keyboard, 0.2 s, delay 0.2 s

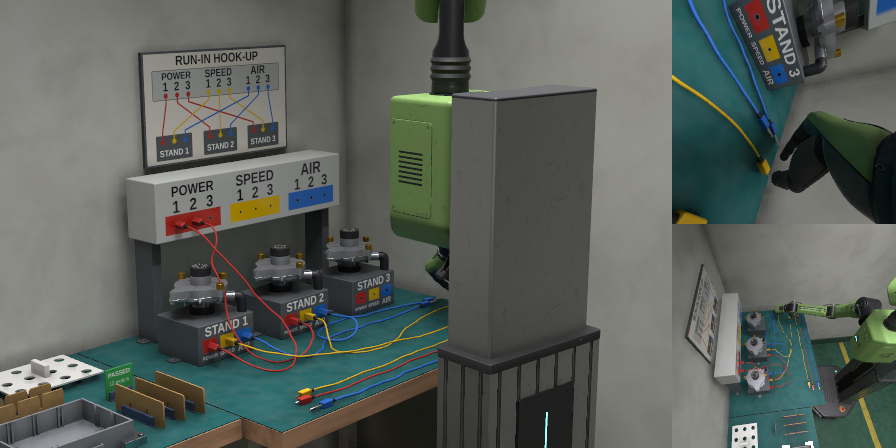R 275 682 2431, 48 78 41, -64 0 77, 9, tips 15 29 125, 15 64 126, 6 43 74, -10 40 66. Base. Camera 733, 0 21 98, 100 1 0

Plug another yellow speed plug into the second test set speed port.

> d1 f14 w2 x1
